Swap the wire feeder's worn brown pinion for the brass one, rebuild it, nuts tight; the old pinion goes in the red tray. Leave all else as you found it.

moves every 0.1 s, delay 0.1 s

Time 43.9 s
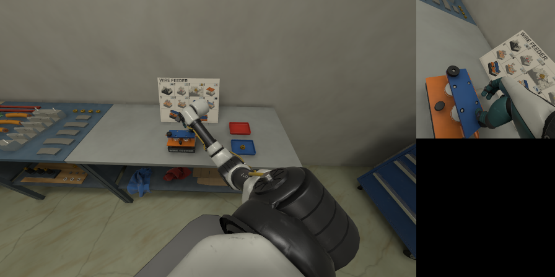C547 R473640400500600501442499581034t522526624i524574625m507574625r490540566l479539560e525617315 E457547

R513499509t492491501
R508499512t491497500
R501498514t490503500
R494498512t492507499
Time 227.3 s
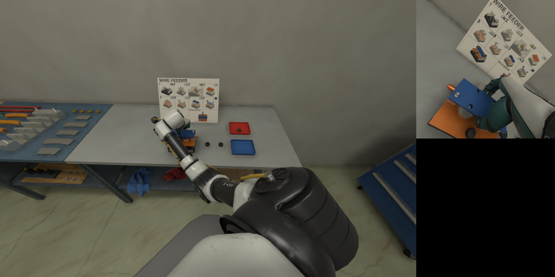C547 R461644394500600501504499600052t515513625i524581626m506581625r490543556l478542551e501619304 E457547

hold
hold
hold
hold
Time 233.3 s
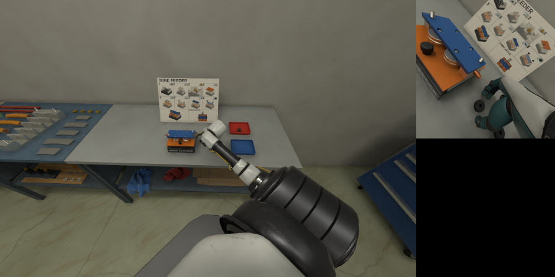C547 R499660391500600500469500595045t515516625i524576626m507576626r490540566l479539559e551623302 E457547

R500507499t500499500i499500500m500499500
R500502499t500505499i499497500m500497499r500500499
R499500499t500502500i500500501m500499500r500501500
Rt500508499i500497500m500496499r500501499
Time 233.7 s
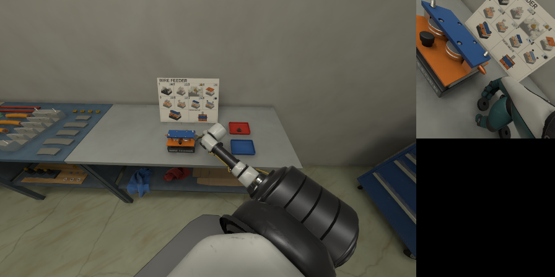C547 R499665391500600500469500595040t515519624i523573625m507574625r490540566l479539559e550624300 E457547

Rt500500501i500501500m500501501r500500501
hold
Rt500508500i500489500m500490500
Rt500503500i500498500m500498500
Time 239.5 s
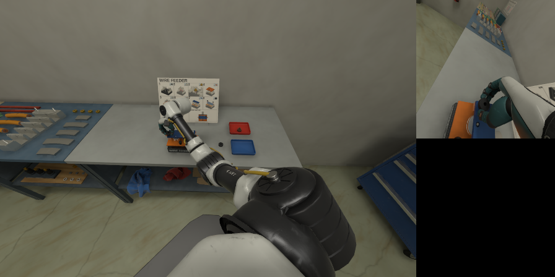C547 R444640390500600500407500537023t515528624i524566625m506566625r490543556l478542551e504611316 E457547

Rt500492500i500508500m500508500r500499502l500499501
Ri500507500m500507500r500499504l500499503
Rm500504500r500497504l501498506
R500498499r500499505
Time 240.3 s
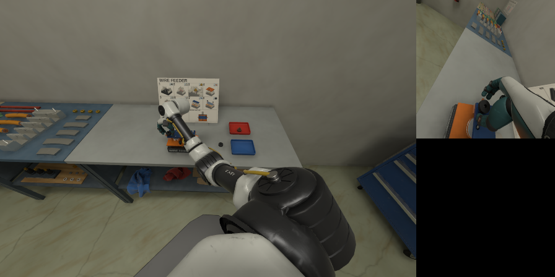C547 R441640390500600500407500537040t515519624i524574625m506575625r490540562l478540557e502610316 E457547

R484498500t501505500r500500502l501500502
R487498504t500509499r500500502
R490498509t498511499
R494498513t496512499r500500501
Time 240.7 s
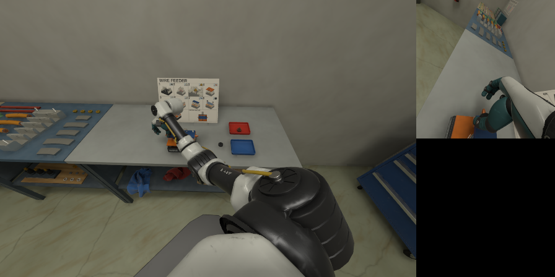C547 R435640390501600499407501537048t519512625i524574625m506575625r490540565l479539559e496607316 E457547

R501498514t494509499
R508498514t492505499
R513498510t492500500
R516499504t493495501
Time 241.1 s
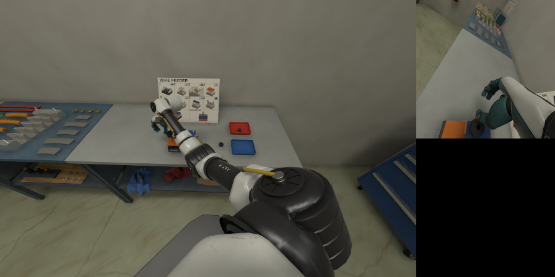C547 R434640395500600500407500537032t518528623i524574625m506575625r490540566l479539559e495603320 E457547

R516499498t496492501
R514500492t498490501
R510500488t501488502
R506500485t504489502
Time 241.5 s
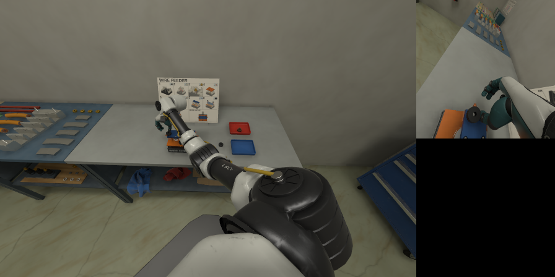C547 R439639395500600500407500537033t509527623i524574625m506575625r490540566l479539559e499605319 E457547

R500499483t507491501
R494499484t509495501
R489499488t509499500
R486498493t508503500
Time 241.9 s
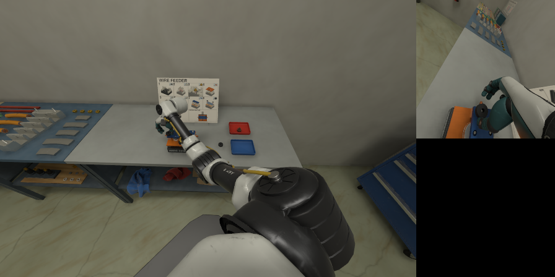C547 R440640390500600500407500537047t511512624i524574625m506575625r490540566l479539559e500609316 E457547

R486498499t506506500
R487498504t503509500
R491498508t500510500
R496498511t497511499
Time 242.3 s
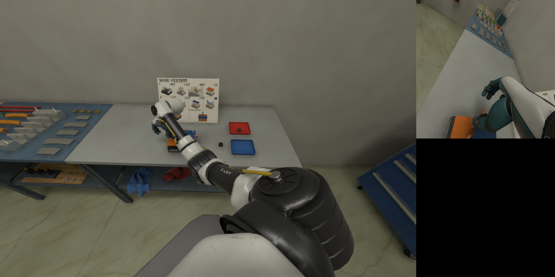C547 R435640390500600500407501537048t520512625i524574625m506575625r490540566l479539559e496607316 E457547

R501498513t495509499
R507498514t492506499
R512499510t490501500
R516500505t490497500
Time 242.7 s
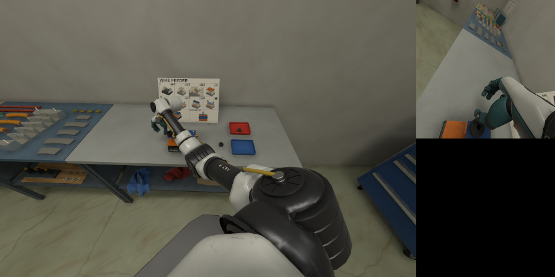C547 R434640395500600500407500537034t522526623i524574625m506575625r490540566l479539559e495603320 E457547

R517500499t492493501
R515500493t495489501
R511500488t499487502
R506500484t502488502
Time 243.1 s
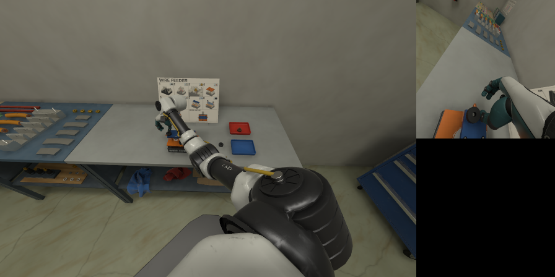C547 R439640396500600500407500537032t509527623i524574625m506575625r490540566l479539559e499605319 E457547

R501500483t505490502
R494499484t507494501
R489499488t509498501
R486499493t508502500
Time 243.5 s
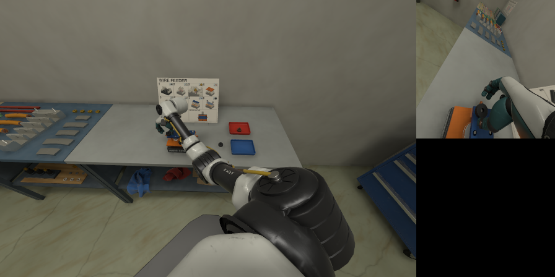C547 R440640391500600500407500537047t509512625i524574625m506575625r490540566l479539559e500609316 E457547

R486499498t507506500
R487498503t505510499
R491498508t502511499
R495498512t498512499
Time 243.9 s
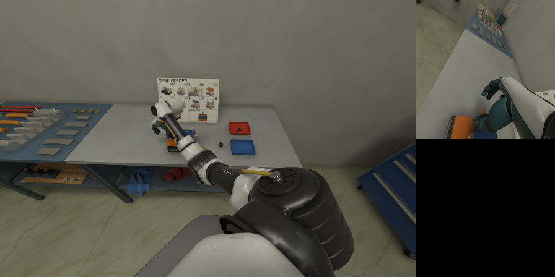C547 R435640390500600500407501537049t520510625i524574625m506575625r490540566l479539559e496607316 E457547

R501498514t495510499
R507498513t492507499
R512498510t490502500
R516499505t491497501
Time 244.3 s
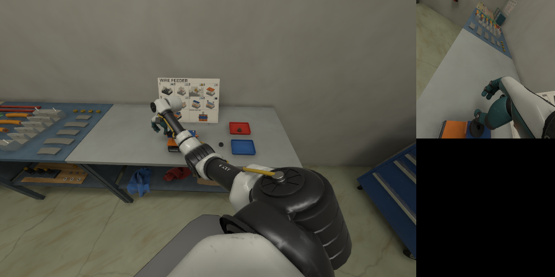C547 R434640395500600500407500537033t522526623i524574625m506575625r490540566l479539559e495603320 E457547

R517500499t492493501
R515501493t495490502
R512500488t498487502
R507500484t502487502
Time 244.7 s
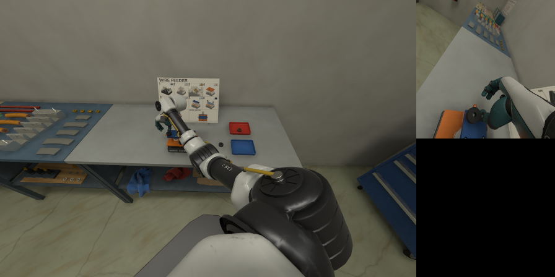C547 R439640396500600500407500537031t510529623i524574625m506575625r490540566l479539559e499605319 E457547

R502500484t505489501
Rt508493501
Rt508497501
Rt506501500
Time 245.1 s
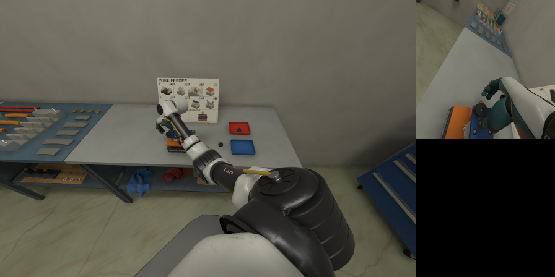C547 R441640391500600500407500537046t511514624i524574625m506575625r490540566l479539559e500609317 E457547

Rt503503500
Rt502505500
Rt501506500
Rt501506500
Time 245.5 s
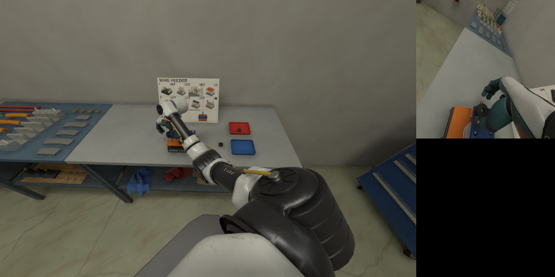C547 R441640391500600500407500537046t516514625i524574625m506575625r490540566l479539559e501609317 E457547

R496498495t500507499
R492498492t500507499
R488498492t500508499
R485498495t501510499
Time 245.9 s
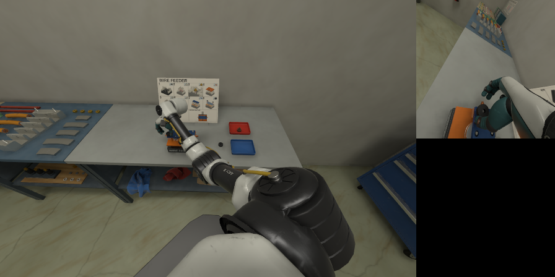C547 R439640390500600500407500537046t515514625i524574625m506575625r490540566l479539559e500609316 E457547

R485498500t501511499
R487498505t499513499
R492498510t497511499
R496498513t496507499
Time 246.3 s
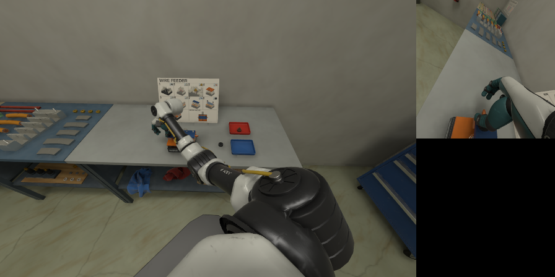C547 R434640390500600500407500537040t519520624i524574625m506575625r490540566l479539559e496607316 E457547

R503498513t495503499
R508499511t495499500
R511498507t496496500
R513499503t496493501
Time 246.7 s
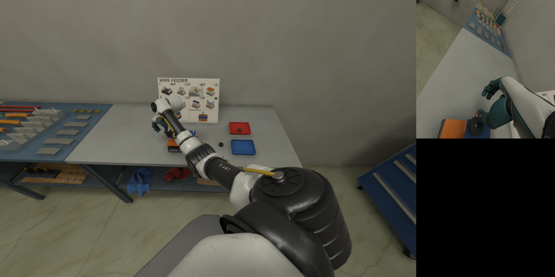C547 R434640395500600500407500537030t516529623i524574625m506575625r490540566l479539559e495603319 E457547

R513500498t497490501
R513500493t499488502
R511500489t501486502
R508500485t503487502
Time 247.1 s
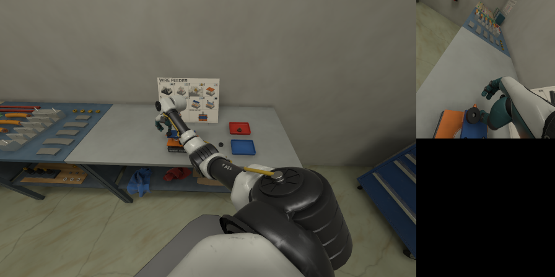C547 R439640396500600500407500537033t510527623i524574625m506575625r490540566l479539559e499605319 E457547

R501499484t506491501
R496499484t507495501
R491499488t505499500
R488499492t504502500
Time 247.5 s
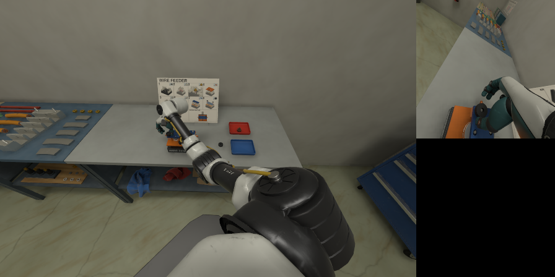C547 R440640391500600500407500537047t514512625i524574625m506575625r490540566l479539559e500609316 E457547

R487498497t501505500
R488498501t499507500
R490498506t499510499
R492498510t497511499
